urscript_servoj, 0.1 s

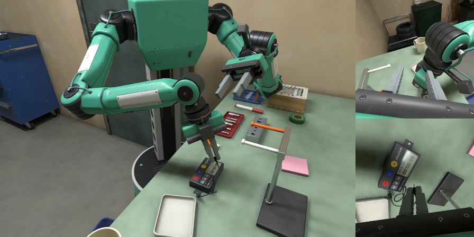R joints 61 25 -61 90 -122 82 -115, 684 -65 99, 28 25 -93, 14 94 30, 6. L joints 47 17 -35 107 54 -66 156, 655 -20 277, 50 -76 -42, -86 -38 -34, 45. Torso joints 642. Camera 1112 -306 512, -82 26 -51, 32 95 -3
servoj([1.0706, 0.4358, -1.0685, 1.5719, -2.1261, 1.4390, -2.0041]) # right
rq_move(241) # right
servoj([0.8265, 0.3039, -0.6043, 1.8714, 0.9370, -1.1556, 2.7141]) # left
rq_move(150) # left
set_torso([0.642])

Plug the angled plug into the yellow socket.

servoj([1.0805, 0.4765, -1.1658, 1.6667, -2.2000, 1.4323, -2.1586]) # right
rq_move(254) # right
servoj([0.8264, 0.3039, -0.6045, 1.8700, 0.9371, -1.1550, 2.7133]) # left
